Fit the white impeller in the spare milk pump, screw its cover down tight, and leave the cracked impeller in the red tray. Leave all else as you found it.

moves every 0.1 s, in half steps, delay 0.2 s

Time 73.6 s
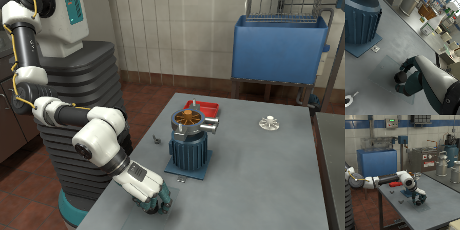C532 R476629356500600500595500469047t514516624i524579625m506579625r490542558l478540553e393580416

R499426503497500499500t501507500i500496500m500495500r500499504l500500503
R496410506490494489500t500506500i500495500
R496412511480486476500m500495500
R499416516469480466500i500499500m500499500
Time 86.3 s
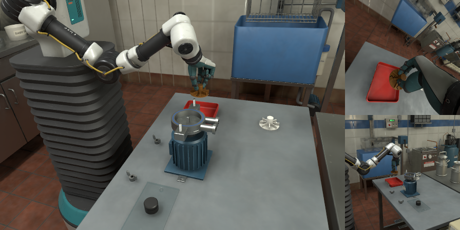C532 R517602460499600500561500580011t515535623i523559624m505563625r490543555l478542551e437579469

R497522504500498500500t501530485m502479488
R499510503t499524489i499493497m503481490
Rt498523490
Rt500524490i499494498
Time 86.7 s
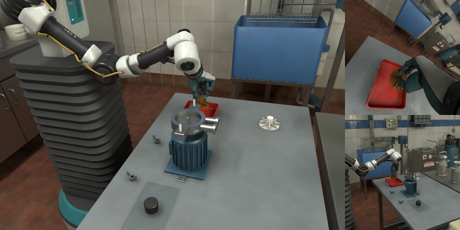C532 R517614462500600500557500582009t515536622i522558623m502563625r490543555l478542551e435582470

hold
hold
R498512501
R498528501
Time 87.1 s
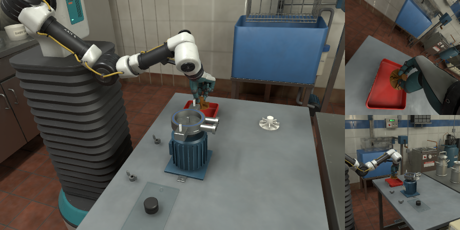C532 R518614462500600500557500582010t513535623i523557623m504564625r490543555l478542551e435581470

R496538502
R499536503
R499534503
R499526503499500498500
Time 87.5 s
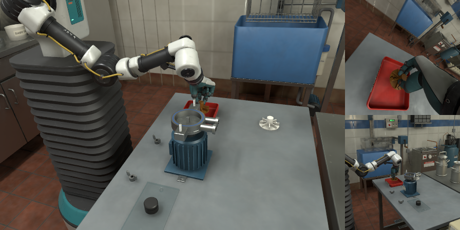C532 R517620462500600500557500582010t513535623i523557623m504564625r490543555l478542551e434582470

R499516503
Rt502519493i499497499m501484492
Rt500507498i500499500m501494498
Rt500499500i500501500m500501500
